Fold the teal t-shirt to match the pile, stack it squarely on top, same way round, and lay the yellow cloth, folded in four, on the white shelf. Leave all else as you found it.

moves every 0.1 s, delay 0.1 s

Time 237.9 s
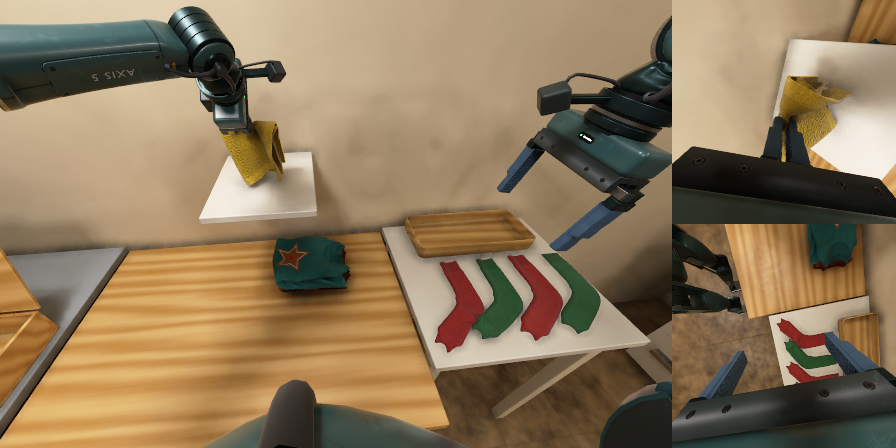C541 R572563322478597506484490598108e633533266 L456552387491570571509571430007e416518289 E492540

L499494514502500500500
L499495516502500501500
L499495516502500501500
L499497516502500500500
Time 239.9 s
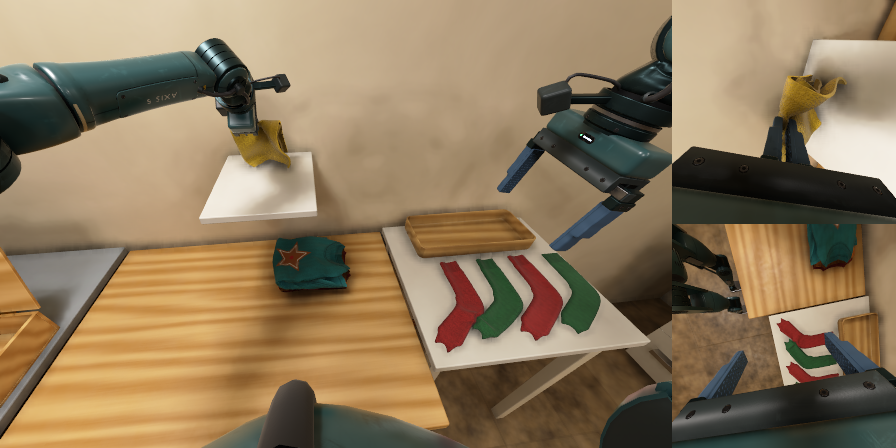C540 R572563322478597506484490598108e633533266 L454558401490564576508577437007e423525294 E492540

L501501485
L501501485499500500500
L501501485
L501501485
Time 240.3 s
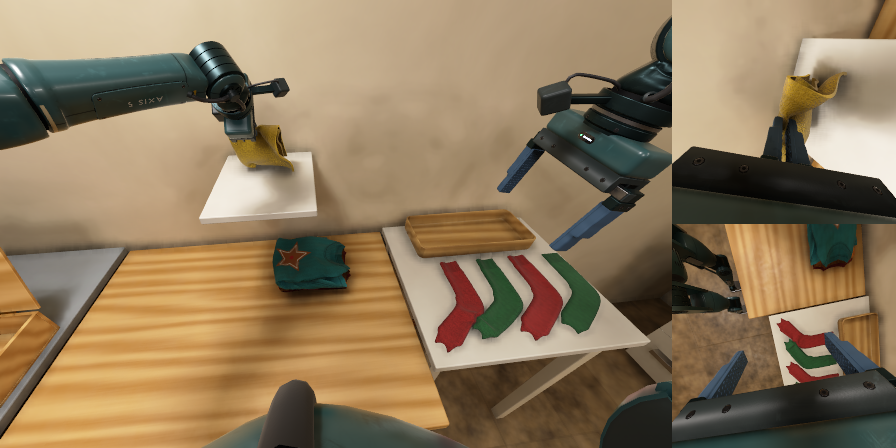C541 R572563322478597506485490598108e633533266 L455558395490565576508576436007e418523292 E492540

L501501487e492493494
L500501489
L501501491
L500500494499500500500
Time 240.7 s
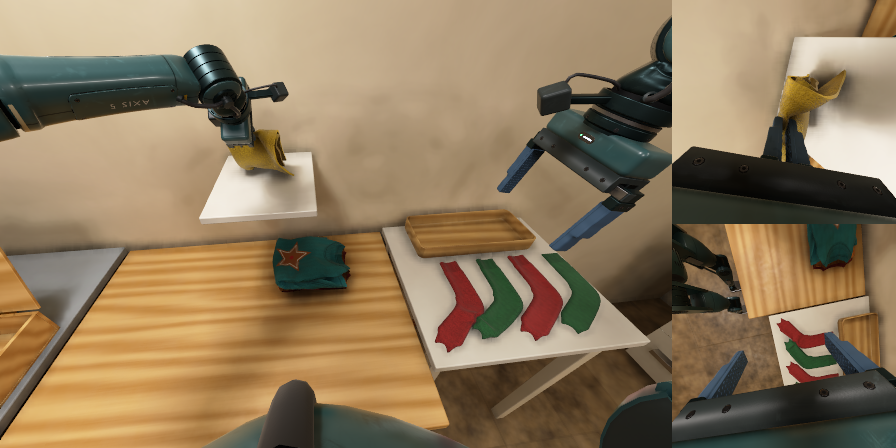C540 R572563322478597506484490598108e633533266 L455559390490565576508576436007e414521290 E492540

hold
hold
hold
hold
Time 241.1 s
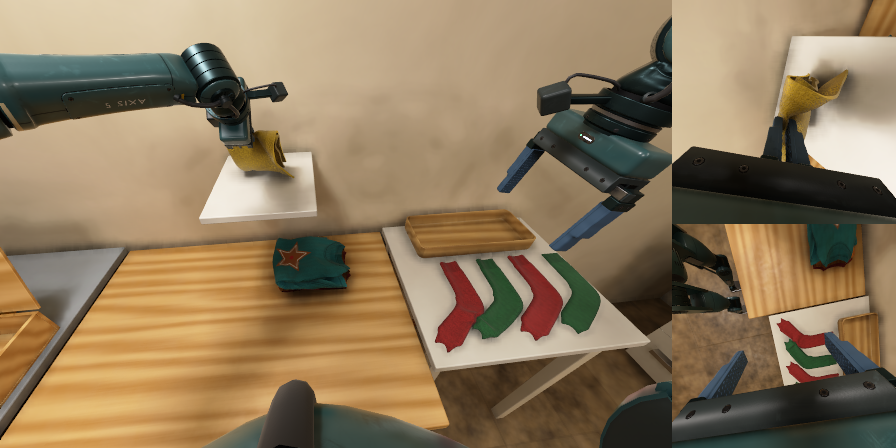C541 R572563322478597506484490598108e633533266 L455559389490566575508576435007e414520289 E492540

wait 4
L501500496
L501501492
L500502488
L500503485500500499500
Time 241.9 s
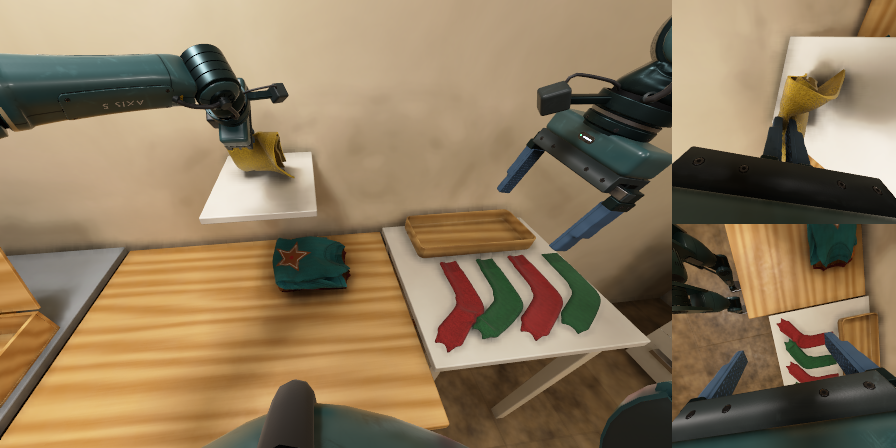C541 R572563322478597506484490598108e633533266 L455559387490565575508576435007e412520288 E492540

L501504484499500499500
L501505485
L501506485
L501507486499500500500
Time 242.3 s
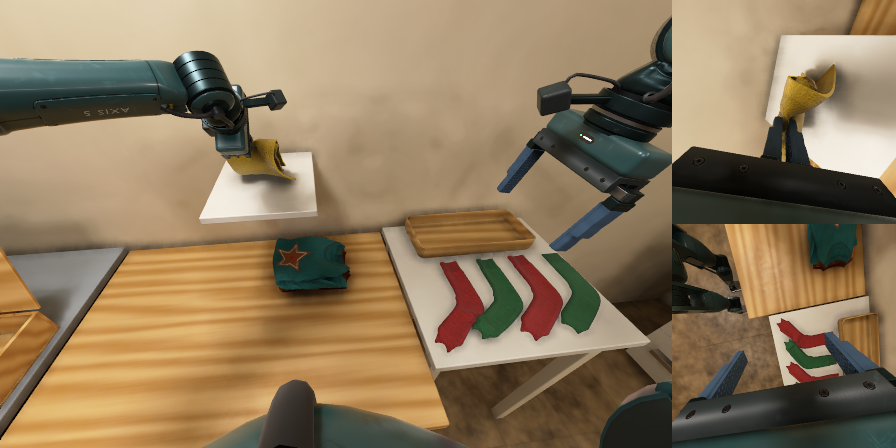C541 R572563322478597506484490598108e633533266 L456561380491566574508575434007e408519286 E492540

L500509487
L500510487
L501512488499500500500
L501512488
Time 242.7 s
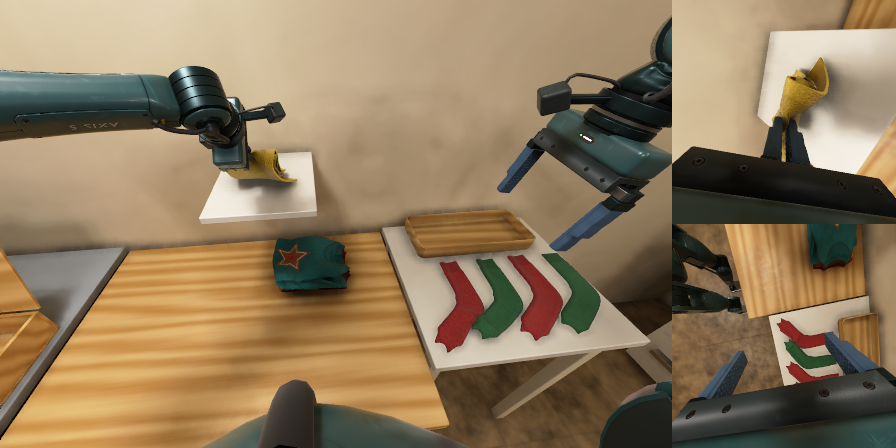C541 R572563322478597506484490598108e633533266 L456566374491567573508574433007e406520284 E492540

L500512489
L501513489499500500500
L501513490
L501514490499500500500
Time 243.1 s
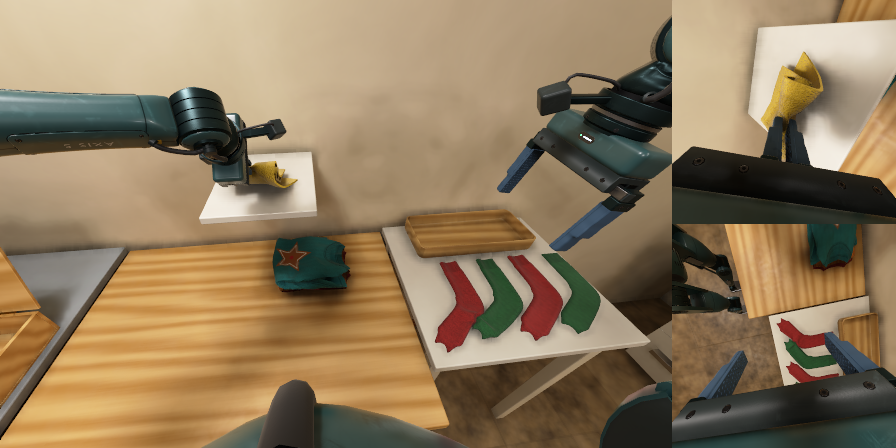C540 R572563322478597506484490598108e633533266 L457571370491568573508573432007e404522283 E492540

L500514491e497502498
L500514491499500500500e498502499
L501513492e498503500
L501515492499500500500
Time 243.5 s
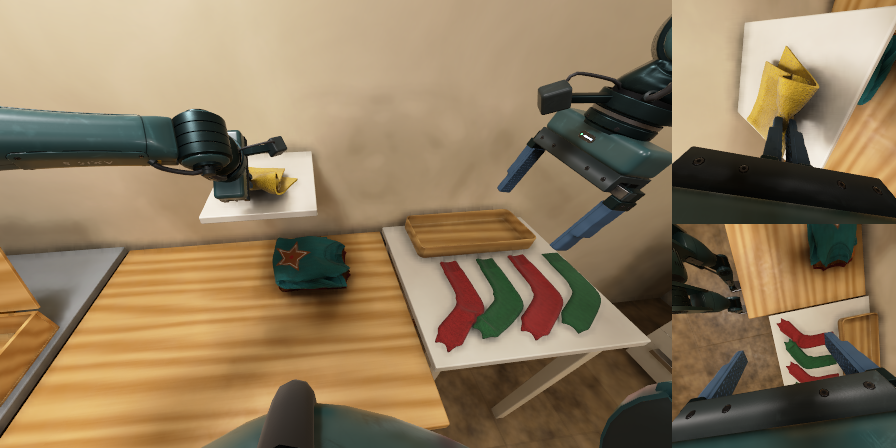C541 R572563322478597506484490598108e633533266 L457577365491569572509572431007e403523283 E492540

L501514493499500500500
L501512495
L500509497499500500500
L500507497
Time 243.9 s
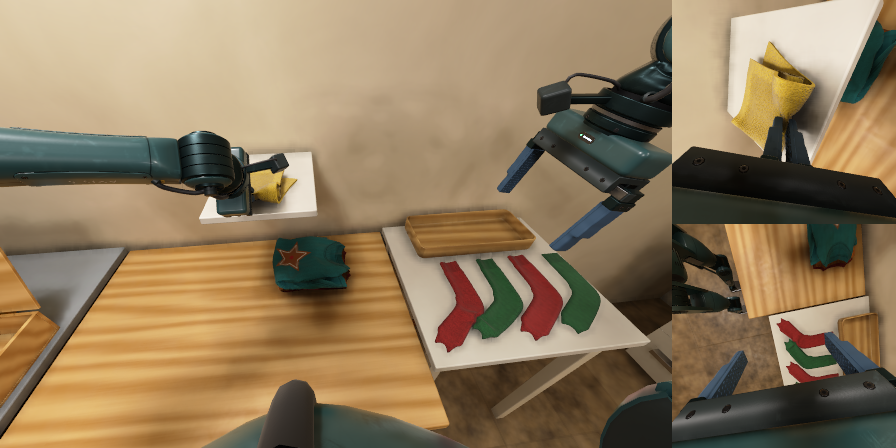C540 R572563322478597506484490598108e633533266 L457582363491570571509572431007e402525284 E492540

hold
R500500500
hold
hold
L500502500498500499503
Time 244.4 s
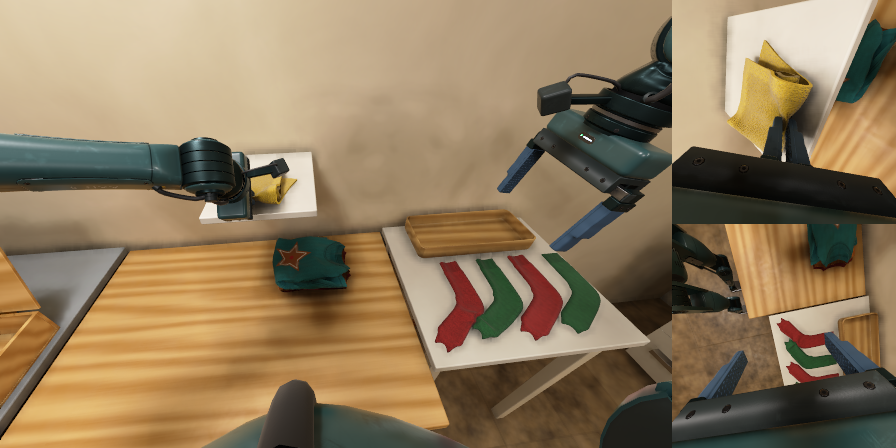C540 R572563322478597506484490598108e633533266 L457583363491570571509572431007e402525284 E492540

L500500500497500499509
L500499501
L500498501498500500506
L500497501
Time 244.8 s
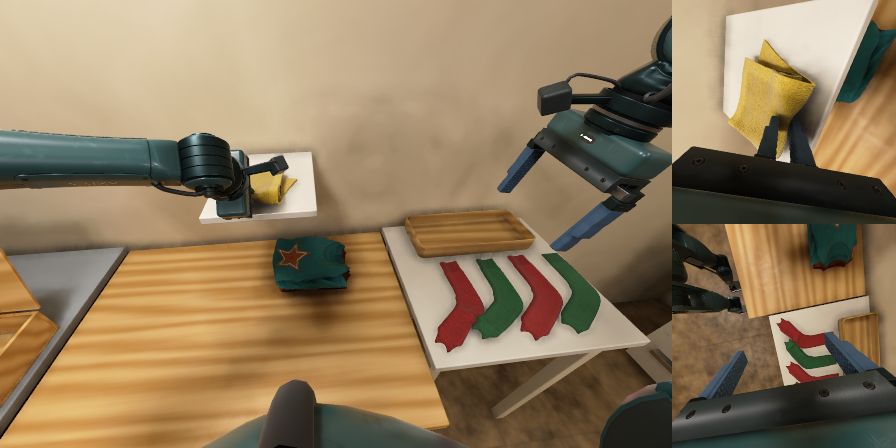C541 R572563322478597506485490598108e633533266 L457582363492571570509570429020e402525283 E492540

L500497500500500500507
L500495501
L500495500
L500495497
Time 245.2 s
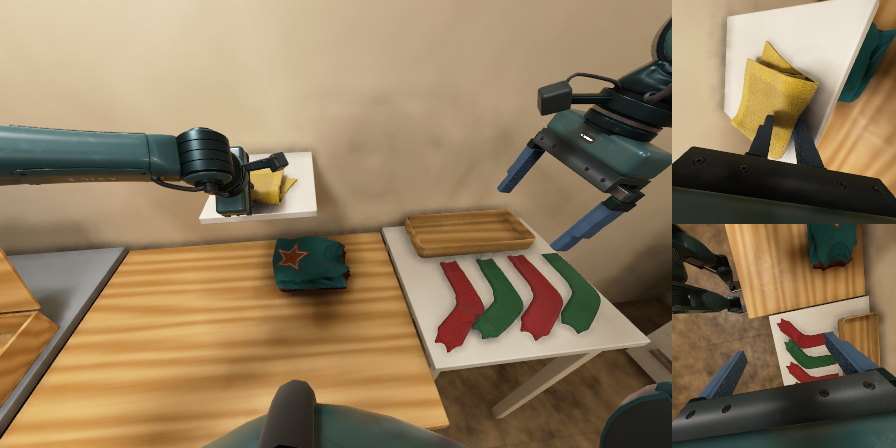C541 R572563322478597506484490598108e633533266 L457581363492572569509570429028e402524283 E492540

L500496493
L501493489499500500500
L502490486498500500500
L502487487497500500500
